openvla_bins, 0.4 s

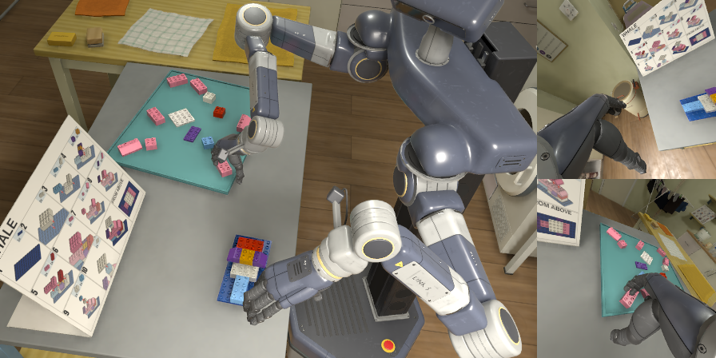R -108 -25 1294, -8 69 72, -65 -58 49, 75, tips 15 2 124, 24 92 125, 7 91 125, -10 41 66, -22 39 59. L 27 208 830, -5 67 74, 99 -7 12, 96, tips 15 12 123, 21 -106 124, 4 -106 125, -13 -107 122, -28 -104 102. Base. Camera 1034, 5 -67 -74

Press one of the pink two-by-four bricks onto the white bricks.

113 95 167 129 160 155 199 128 128 128 128 128 128 128 128 128 128 128 128 128 128 128 128 128 128 128 128 128 255 128 128 128 128 128 128 128 128 128 128 128 128 128 128 128 128 128 128
